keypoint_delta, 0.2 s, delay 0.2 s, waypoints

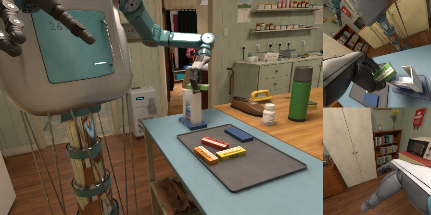R -140 -15 292, 65 71 -26, -38 0 -93, 96, tips 15 -12 123, 21 106 124, 4 106 125. L 156 207 973, -1 100 -2, 53 3 85, 31, tips 15 -24 124, 21 -69 125, 4 -71 125. Base. Camera 416, -2 30 95, 100 7 0

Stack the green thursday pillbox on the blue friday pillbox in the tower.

R500500500 L482500513504500478493501530t501486497i499510498m500504499 B500500500
